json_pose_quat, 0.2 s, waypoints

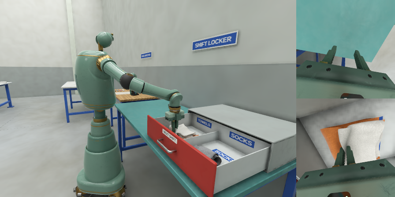R 384 -649 893, 6 0 -100, 100 0 6, 8. L 432 323 960, 0 0 -100, -100 0 0, 56. Base. Camera -105 -1336 1265, 40 89 -21, 91 -40 1
{"right": {"position": [0.384, -0.649, 0.893], "rotation": [0.021, 0.706, 0.708, 0.019], "gripper": 0.008}, "left": {"position": [0.432, 0.323, 0.960], "rotation": [0.001, 0.706, -0.709, 0.000], "gripper": 0.056}, "base": [0.000, 0.000, 0.000]}

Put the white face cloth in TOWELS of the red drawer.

{"right": {"position": [0.384, -0.649, 0.892], "rotation": [0.020, 0.706, 0.708, 0.018], "gripper": 0.004}}
